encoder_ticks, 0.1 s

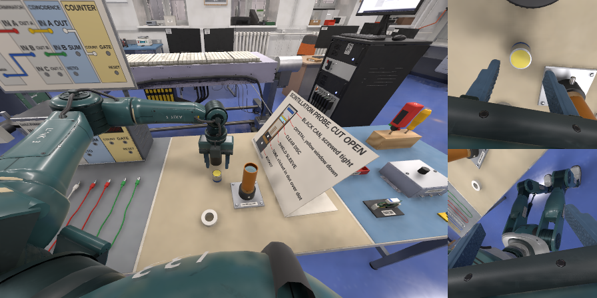R joints 49 102 -29 126 -44 86 -141, 279 -292 274, -2 53 -85, -12 -84 -52, 110. L joints 91 40 -99 100 -90 82 -106, 465 168 88, -1 0 -100, 25 -97 0, 60. Torso joints 404. Base. Head 18 41. Camera 110 26 498, 72 23 -66, 31 -95 0
2604,3203,1718,3484,1549,3021,446,110,3084,2507,925,3186,1021,2982,843,60,404,0,0,2048,2254,2515

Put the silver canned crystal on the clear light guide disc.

2603,3203,1718,3484,1549,3021,446,110,3075,2505,919,3181,1011,2975,859,60,404,0,0,2048,2254,2515
